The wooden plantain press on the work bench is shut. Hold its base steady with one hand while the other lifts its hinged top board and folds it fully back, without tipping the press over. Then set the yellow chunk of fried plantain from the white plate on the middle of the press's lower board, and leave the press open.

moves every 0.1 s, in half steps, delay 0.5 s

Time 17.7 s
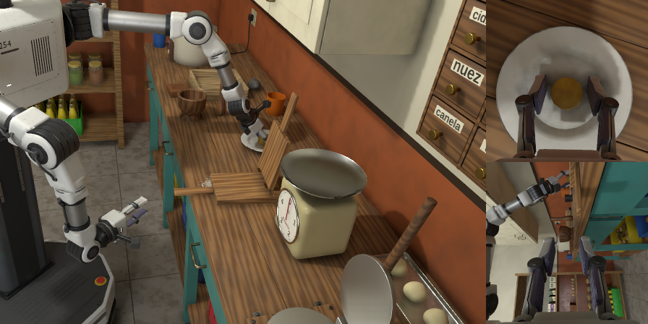C533 R446720517555500583500600500032e402642474 L543721641554577535555500416052e472612623

L496496499500500498497
L494490497
L491478496
L484458489
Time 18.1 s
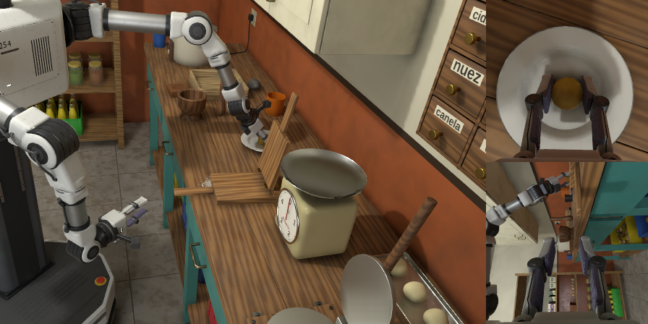C533 R446720517555500583500600500032e402642474 L543721642553577535555500416036e472612623

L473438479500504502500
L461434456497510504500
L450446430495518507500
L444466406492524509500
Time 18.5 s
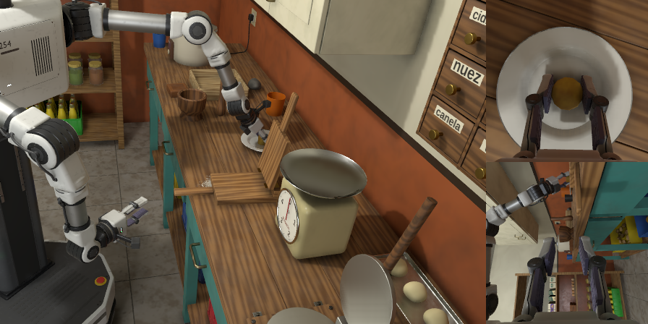C533 R446720517555500583500600500032e402642474 L543720641554576535555500416035e471611623

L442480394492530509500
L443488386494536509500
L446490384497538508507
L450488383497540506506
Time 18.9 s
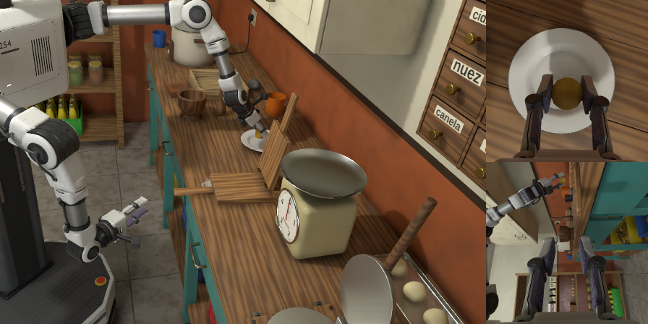C533 R446720518555500584500600500032e402642474 L537709634555578531550499413037e470598626

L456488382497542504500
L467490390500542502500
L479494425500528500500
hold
